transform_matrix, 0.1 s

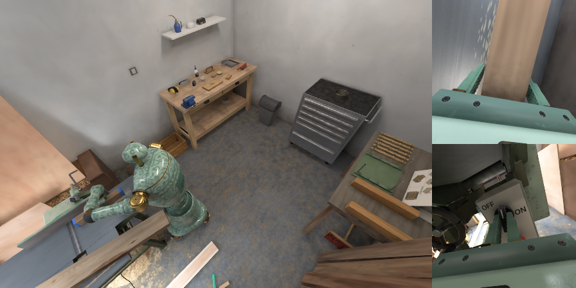R 426 -77 632, 72 69 0, 68 -71 -20, 12. L 582 136 826, 25 25 -94, 69 -72 -1, 75. Base. Camera -526 711 2236, 7 -65 -75, -100 -1 -8
right matrix: 0.138 0.678 0.722 0.426 -0.145 -0.707 0.692 -0.077 0.980 -0.200 0.001 0.632; gripper: 0.012
left matrix: 0.678 0.693 0.245 0.582 0.648 -0.721 0.246 0.136 0.348 -0.008 -0.938 0.826; gripper: 0.075
base: 0.000 0.000 0.000

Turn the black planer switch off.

right matrix: 0.004 0.693 0.721 0.426 -0.006 -0.721 0.693 -0.078 1.000 -0.007 0.001 0.630; gripper: 0.000
left matrix: 0.690 0.687 0.227 0.588 0.651 -0.727 0.218 0.142 0.315 -0.003 -0.949 0.821
